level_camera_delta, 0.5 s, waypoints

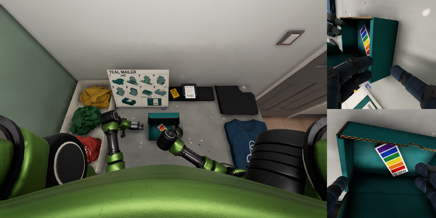R 49 802 213, -14 93 34, -95 -3 -30, 98, tips 0 -58 146, 12 56 147, -12 57 146. L -161 820 242, 79 62 1, -62 79 0, 26, tips 0 22 146, 12 -21 147, -12 -21 146. Base. Head 0 65. Camera 903, 0 91 43, 100 0 0

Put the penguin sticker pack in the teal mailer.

R607524485501589548501t500500500i500500500m500500500 L501500500500500500501t500501500i500500500m500500500 B500500500 E500499
